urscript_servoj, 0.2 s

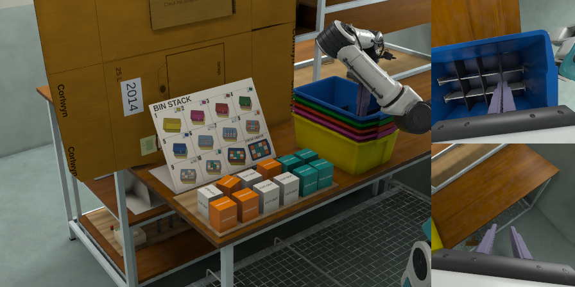R joints 145 73 -106 115 106 -94 57, 425 -328 1208, 44 9 -89, -20 -96 -20, 38. L joints -21 135 30 117 -53 74 -17, 372 278 1081, -1 2 -100, -85 -52 0, 2. Torso joints 387. Base. Camera -1343 894 1869, 89 -6 -45, -8 -100 -2
servoj([2.5283, 1.2757, -1.8444, 2.0026, 1.8504, -1.6344, 0.9996]) # right
rq_move(180) # right
servoj([-0.3730, 2.3513, 0.5210, 2.0492, -0.9165, 1.3000, -0.2899]) # left
rq_move(250) # left
set_torso([0.387])
set_base([0.000, 0.000, 0.0000])

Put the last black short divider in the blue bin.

servoj([-0.3901, 2.3483, 0.5098, 2.0654, -0.9379, 1.2692, -0.2791]) # left
